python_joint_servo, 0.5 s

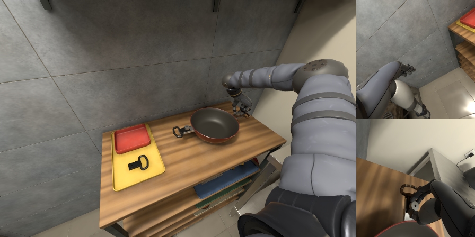R joints -56 125 26 70 89 -86 123, 498 -615 95, 0 0 -100, -46 -89 0, 16, tips 15 31 124, 23 60 125, 6 63 125, -10 41 57, -21 41 53. L joints -5 70 55 125 84 -107 19, 352 448 256, 0 0 -100, -100 0 0, 96, tips 15 12 123, 21 -106 124, 4 -106 125, -13 -107 122, -28 -104 102. Torso joints 665. Base. Head -27 39. Camera 128 -38 528, 69 -35 -63, -45 -89 0
right.servo_j([-0.972, 2.190, 0.459, 1.224, 1.559, -1.494, 2.153])
right.gripper.move(0.016)
right.move_thumb(0.015, 0.031, 0.124)
right.move_index(0.023, 0.060, 0.125)
right.move_middle(0.006, 0.063, 0.125)
right.move_ring(-0.010, 0.041, 0.057)
right.move_little(-0.021, 0.041, 0.053)
left.servo_j([-0.096, 1.221, 0.966, 2.187, 1.469, -1.873, 0.334])
left.gripper.move(0.096)
left.move_thumb(0.015, 0.012, 0.123)
left.move_index(0.021, -0.106, 0.124)
left.move_middle(0.004, -0.106, 0.125)
left.move_ring(-0.013, -0.107, 0.122)
left.move_little(-0.028, -0.104, 0.102)
torso.move(0.665)
base.move(0.000, 0.000, 0.000)
head.move(-0.470, 0.681)

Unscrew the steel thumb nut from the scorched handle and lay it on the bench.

right.servo_j([-0.546, 1.789, 0.309, 1.604, 1.104, -1.087, 1.334])
right.gripper.move(0.001)
right.move_thumb(0.016, 0.046, 0.119)
right.move_index(0.023, 0.054, 0.123)
right.move_middle(0.006, 0.057, 0.123)
right.move_ring(-0.010, 0.044, 0.056)
right.move_little(-0.021, 0.042, 0.052)
left.servo_j([-0.096, 1.223, 0.964, 2.187, 1.469, -1.871, 0.336])
